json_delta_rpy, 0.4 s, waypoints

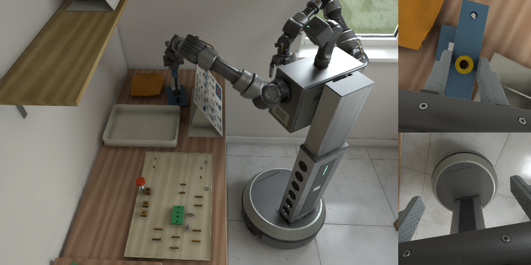R 378 -87 994, 0 0 -100, 0 -100 0, 110. L 683 444 1025, 48 -15 -86, -29 -96 0, 33. Base. Camera -714 983 2063, 61 -30 -73, -46 -89 -2

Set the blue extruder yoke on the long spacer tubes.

{"right": {"position": {"x": -0.3, "y": -0.1, "z": 0.1}}, "left": {"position": {"x": 0.1, "y": -0.8, "z": -4.1}, "grip": 0.24}, "base": {"forward": 0.1, "left": 0.0, "turn_left": 0.0}}
